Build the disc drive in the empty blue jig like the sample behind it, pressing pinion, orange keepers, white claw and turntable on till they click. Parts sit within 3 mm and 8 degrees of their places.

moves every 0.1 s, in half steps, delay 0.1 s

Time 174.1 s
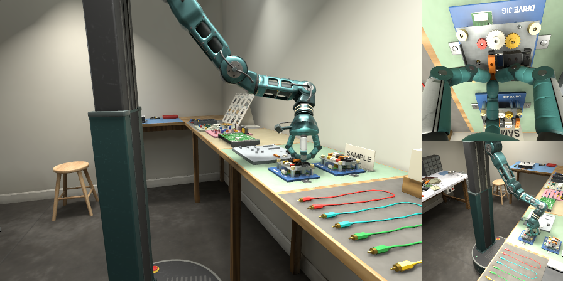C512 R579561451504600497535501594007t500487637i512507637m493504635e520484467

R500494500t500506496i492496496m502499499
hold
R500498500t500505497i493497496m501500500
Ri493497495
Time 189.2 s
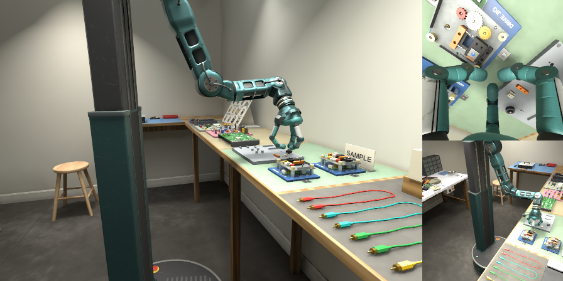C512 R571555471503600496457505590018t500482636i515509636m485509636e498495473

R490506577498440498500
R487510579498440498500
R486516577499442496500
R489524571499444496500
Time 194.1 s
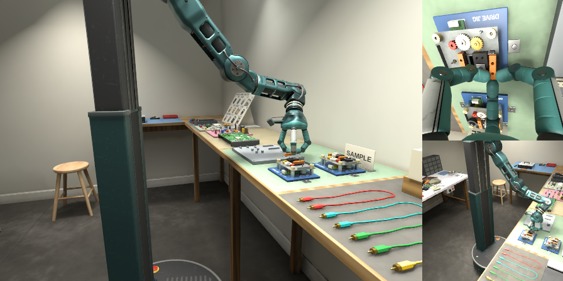C512 R575559463499599483538516591007t500487637i512507637m493504635e521482477

hold
hold
R500502502500494502500
R500504502500488502500
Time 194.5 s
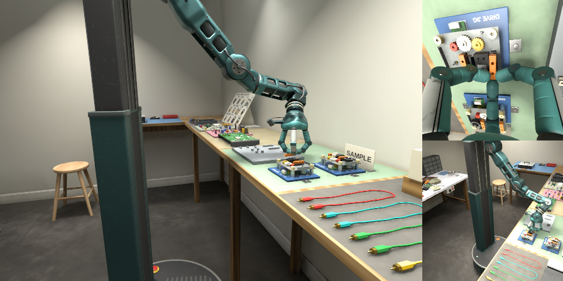C512 R575559463499598482539517591007t500487637i512507637m493504635e523481477

R501504504500484502500t500507495i493495495m501501500
R499504504498486502500
R500502502498492502500
hold
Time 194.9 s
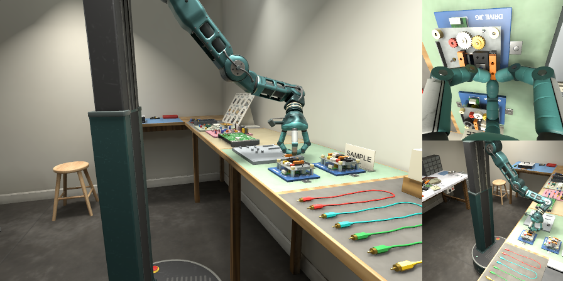C512 R575560464499598481529518594007t500487637i512507637m493504635e521482477

hold
R500502498
R502502498
R502504498i493495494m501501500
R500504500i493495494m501501500
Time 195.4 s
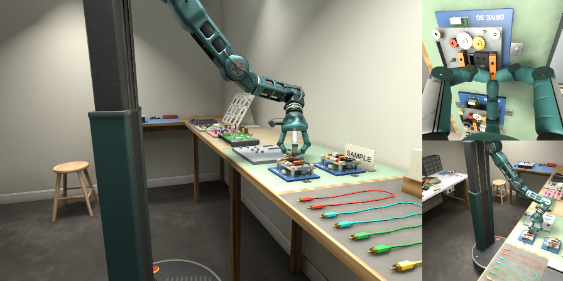C512 R575560463499598481529518594007t500487637i512507637m493504635e522482477

R500504500t500506495i494496495m500501501
R500504500t500504497i495497497m499502501
R500504500i496497497m498502501
R500506500m500500499
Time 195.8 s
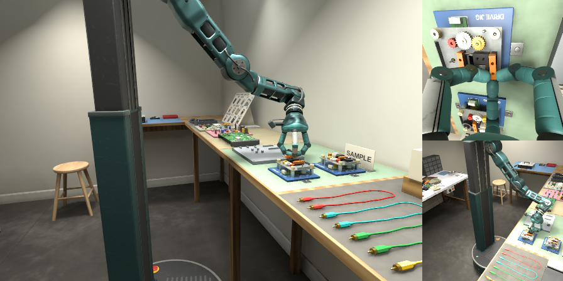C512 R575561463499598481529518594007t500488637i512507637m493504636e522481478

Rt500503498
hold
Rt500503498i494496496m501499499
Rt500504498
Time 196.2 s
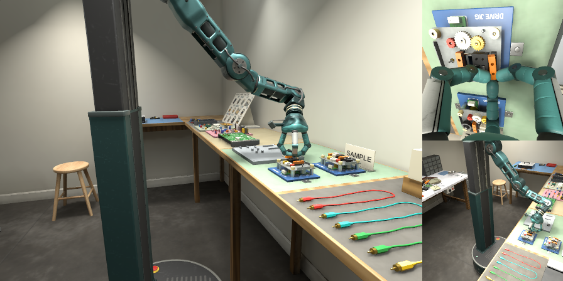C512 R575562464499598481529518594007t500488636i513507637m492505635e523480478

Ri492495494m502499498
R498502498502506498500t500505497m503499498
R498502498503512494500
R498502498502510490500
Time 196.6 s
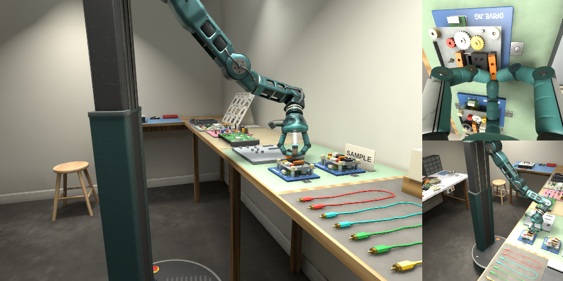C512 R576562464499598481530518594007t500488636i513507637m493504634e523481478

R498502498503504486500
R498500500502500488500
hold
R500502500
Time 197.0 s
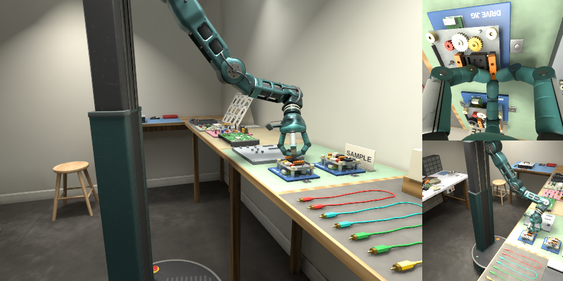C512 R575562463506598483536514592007t500488636i513507637m493504634e518485476

hold
Ri493496495m502499499
Rt500502499i497498498m501500499
Rt500499500i501500500m499500500
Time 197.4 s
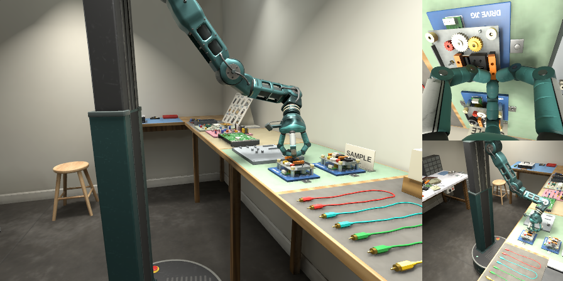C512 R575562463507598483536514592007t500488636i513507637m493504634e517485476

hold
Rt500498500i502501500m498501500
Rt500497500i503502500m497502500
Rt500496500m497502500
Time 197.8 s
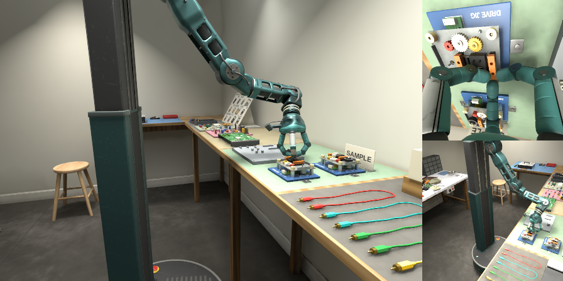C512 R575562463507598483536513592008t500487636i513508637m492505634e517485476

Rt500496501i501501500
hold
R498492498502504500500t500497501
R494482497502508498500
